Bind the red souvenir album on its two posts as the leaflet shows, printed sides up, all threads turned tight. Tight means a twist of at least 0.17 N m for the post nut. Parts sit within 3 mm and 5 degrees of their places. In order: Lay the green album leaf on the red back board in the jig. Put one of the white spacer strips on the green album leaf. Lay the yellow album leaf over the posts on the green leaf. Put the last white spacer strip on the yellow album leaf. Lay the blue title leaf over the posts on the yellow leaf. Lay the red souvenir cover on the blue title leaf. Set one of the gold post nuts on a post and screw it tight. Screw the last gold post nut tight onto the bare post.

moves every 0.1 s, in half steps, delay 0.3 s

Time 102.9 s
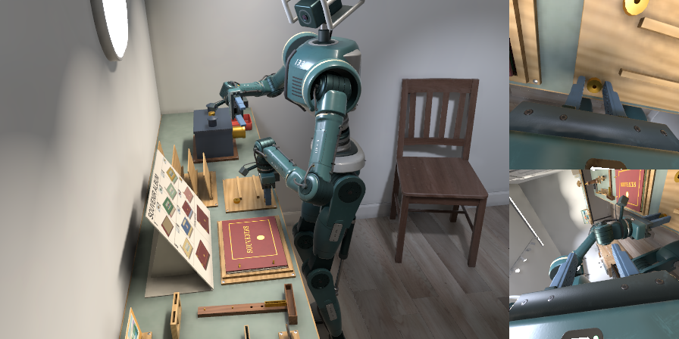C527 R485654668528516405497599516060e516660777 L503723631500600500490500600027e539675565

hold
L500498500
L500494500
L500486500500498500500
L499474496500494500500
L499466490500488500500
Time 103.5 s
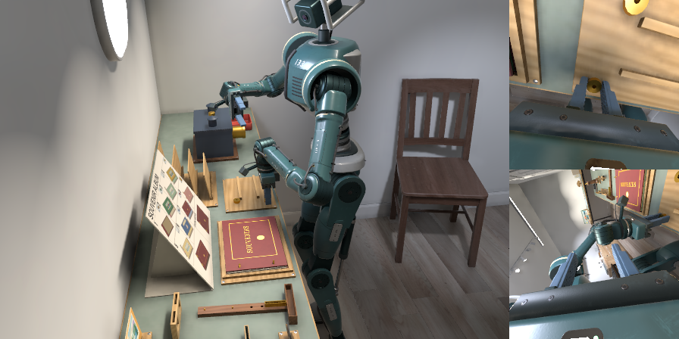C527 R485654668528516405497599516060e516660777 L503723631500600500490500600024e539675565

L493462479500478500500
L484464469500470500500
L473474457499466501500
L464482448499464499500e502478473
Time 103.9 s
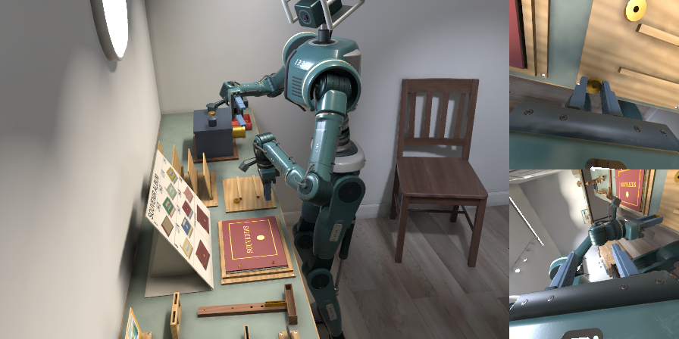C527 R485654668528516405497599516060e516660777 L503717630500600501484499599024e538674564

L457486441499462499500
L453488440500462500500
L453492440500462500500
L454492438499462501500
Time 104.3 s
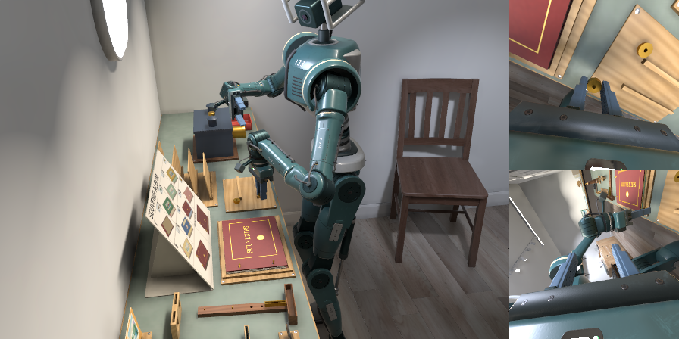C527 R485654668528516405497599516060e517660777 L497712620501600500459500591024e539671560

L460492433499462501500
L467494426500462500500
L479498420500462500500
L487502415499462501500
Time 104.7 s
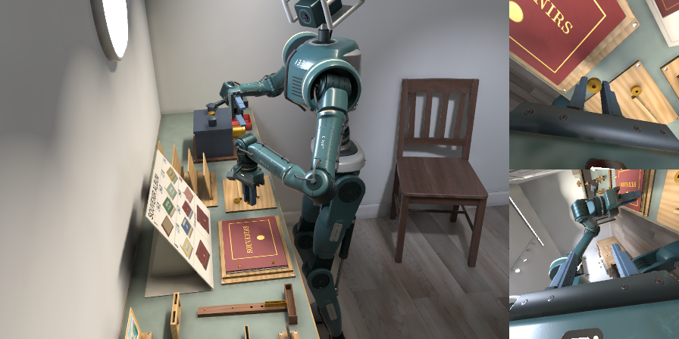C527 R485654668528516405497599516060e517660777 L487710607500600500435500576024e540667555

L493504409499464501500
L496504409500464500500
L497504408500462500500
L498504405500462500500
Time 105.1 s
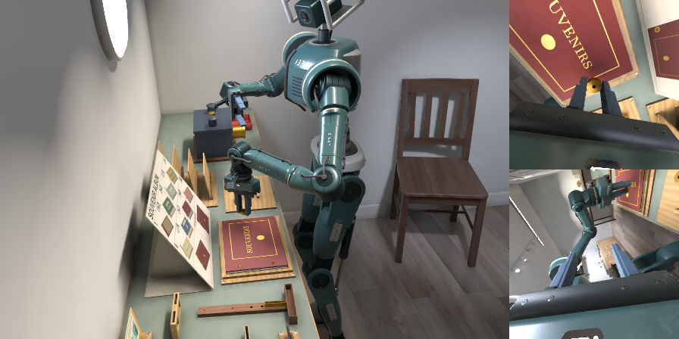C527 R485654668528516405497599516060e517660777 L483710589500600500416500554024e545662549

L498504405500462500500
L497504408500462500500
L497504408499462499500
L498504405497462500500
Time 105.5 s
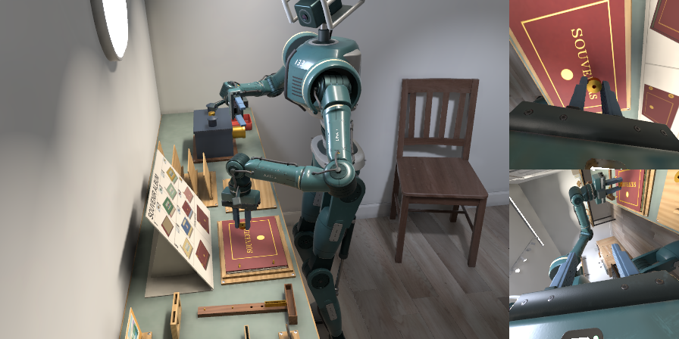C527 R485654668528516405497599516060e517660777 L482710568500600501404500529024e552655543

L496504407499462501500e507478487
L497504408500464500500
L497504416500466500500
L499504429500470500500
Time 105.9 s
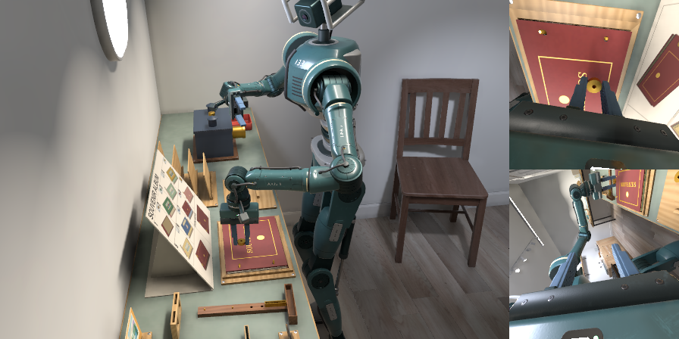C527 R485654668528516405497599516060e517660777 L482711548500600500400500500024e556650540

L498502449499480501500
L498500469497488500500
L500500486499494499500
hold
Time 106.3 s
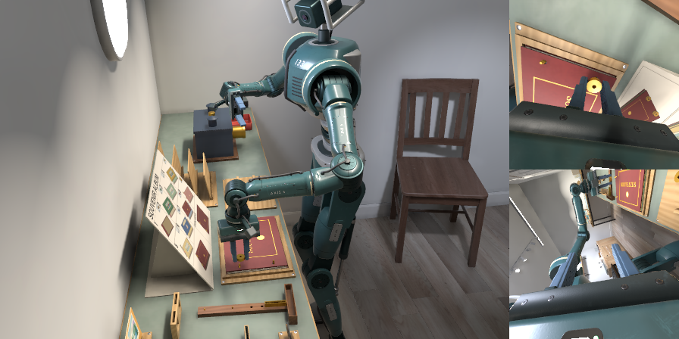C527 R485654668528516405497599516060e516660777 L481712532500600501403500477024e556648539

hold
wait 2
L499502504
L497506508
L494510517
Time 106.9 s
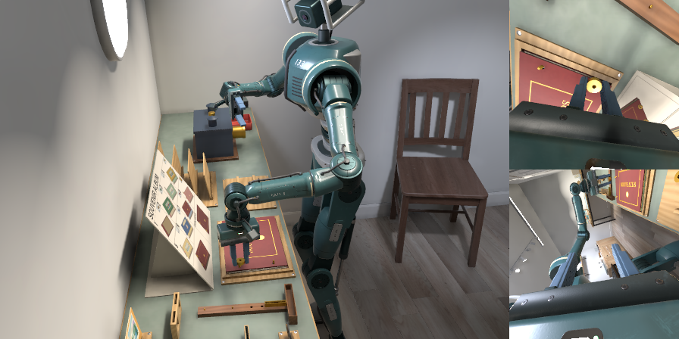C527 R485654668528516405497599516060e516660777 L481712529500600500404500473024e555648539

L494512523
L497512520
L498510510
L499510504
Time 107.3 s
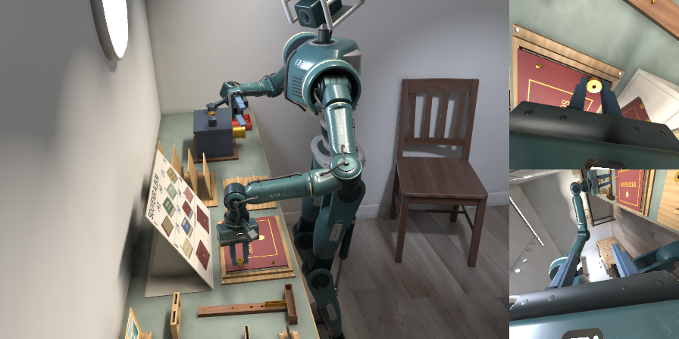C527 R485654668528516405497599516060e516660777 L481714531500600500404500473024e555649540

L499510501
L500510500
L500512500
L500510500
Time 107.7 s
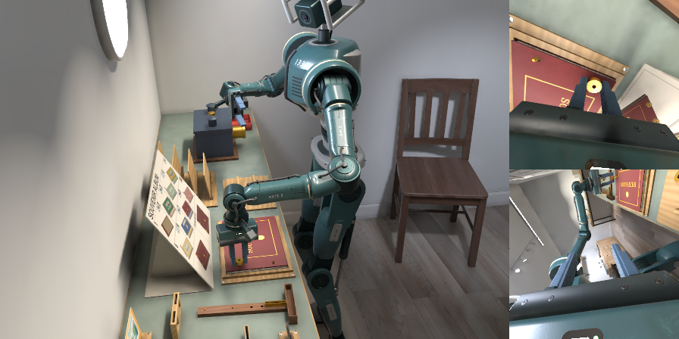C527 R485654668528516405497599516060e516660777 L480716533500600500404500473024e554651541

L500506500500502500500
L500506500500516500500
L500506500500534500500
L500506500500564500500
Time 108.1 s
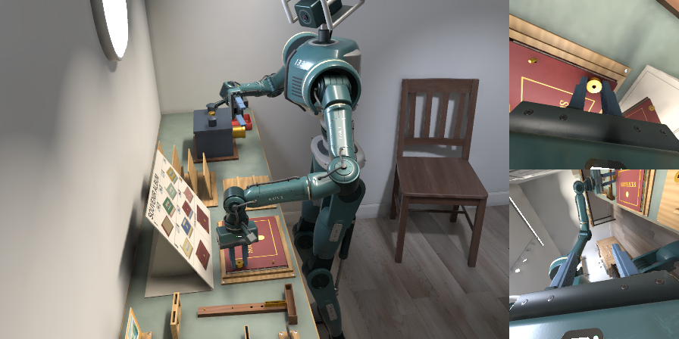C527 R485654668528516405497599516060e516660777 L480718533500600500404500473024e554652541

L500506500501592501500
L500506500501606501500
L500506500500608500500
L500506500499606501500
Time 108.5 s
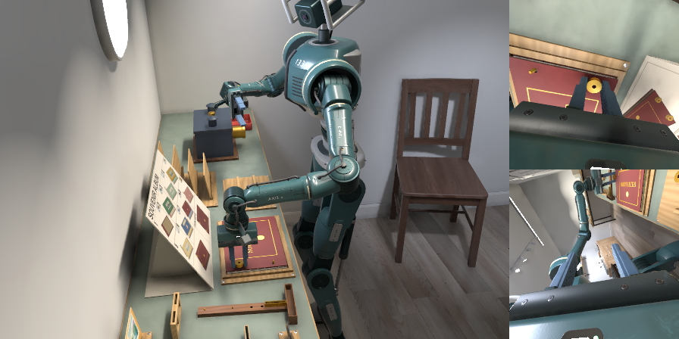C527 R485654668528516405497599516060e517660777 L480718533500600500400500498024e554650541

L500506500499606501500
L500506500500608500500
L500506500500608500500
L501506501500608500500
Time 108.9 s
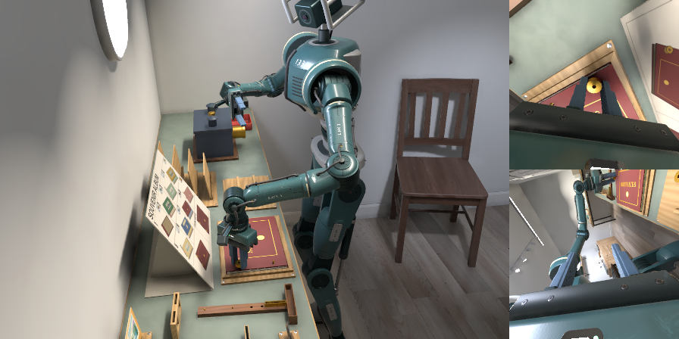C527 R485654668528516405497599516060e517660777 L480718533500600500427500569024e553647539

L501506501500608500500
L501506501500608500500
L501506501500606500500
L500506500500608500500
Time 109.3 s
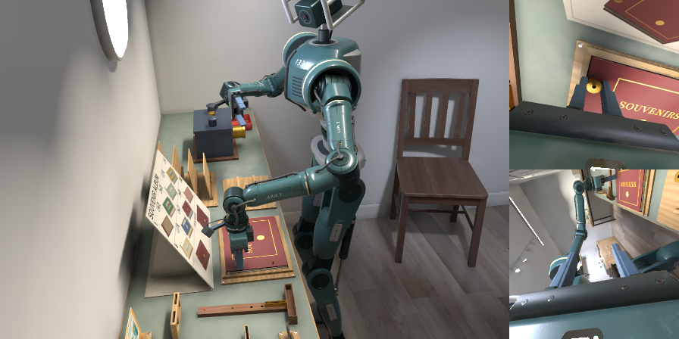C527 R485654668528516405497599516060e517660777 L480718533500600500497500600024e553644537

L500506500500608500500
L501506501500606500500
L501506501501608501500
L501506501501608501500
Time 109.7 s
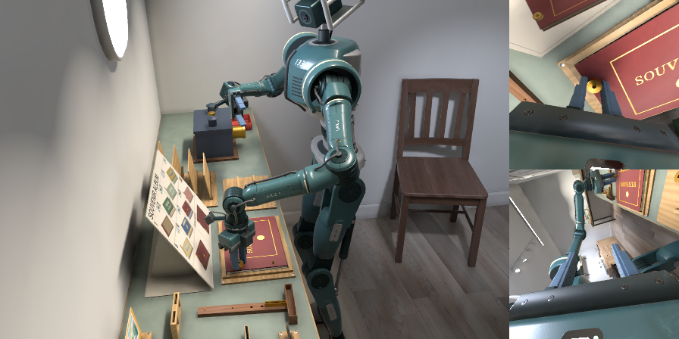C527 R485654668528516405497599516060e516660777 L480718533500600500569500573024e552642537

L501506501500608500500
L500504500499608501500
L500504500500608500500
L501504501500608500500
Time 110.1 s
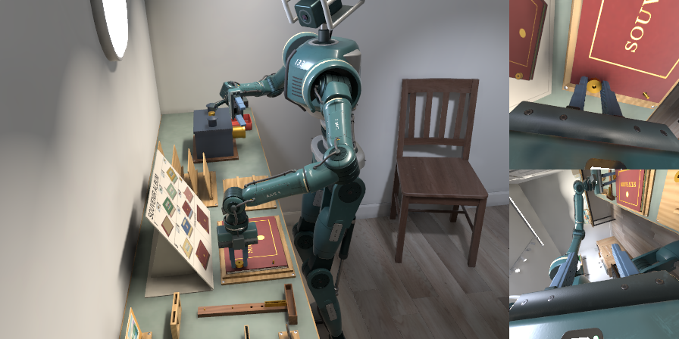C527 R485654668528516405497599516060e516660777 L480718533500600500600500504024e552640536

L501504501501606501500
L501504501501608501500
L501504501501600501500
L501504501500564500500
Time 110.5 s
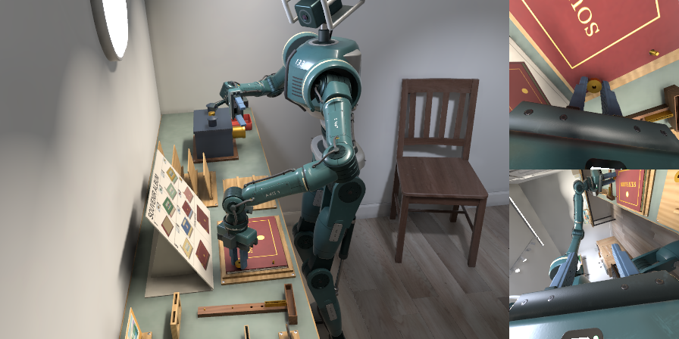C527 R485654668528516405497599516060e516660777 L480718533500600499573499432024e551639536

L501504501500526500500
hold
hold
L501504501500484500510
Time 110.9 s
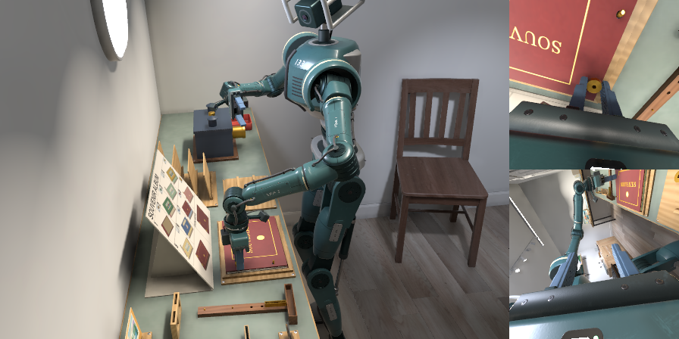C527 R485654668528516405497599516060e516660777 L480718533500600500517500401024e551637535

L501502501501464499508
L500500500501432499500
L500498500500404500500
L500500500499390499500
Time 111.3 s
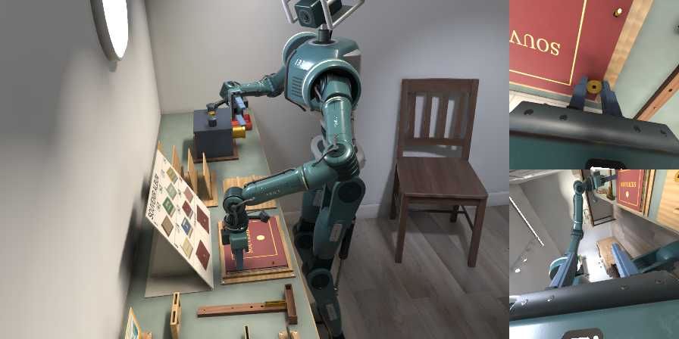C527 R485654668528516405497599516060e516660777 L480718533500600500518500402027e551637535

L500500500500386500500
L500500500500386500500
L500500500500388500500
L500500500501388499500
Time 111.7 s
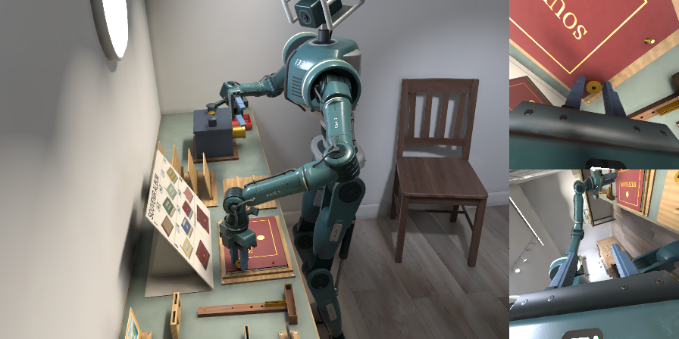C527 R485654668528516405497599516060e516660777 L480718533500600500573500432032e551639536

L500500500501386499500
L500500500500386497500
L500500500499388499500
L500500500500388500500
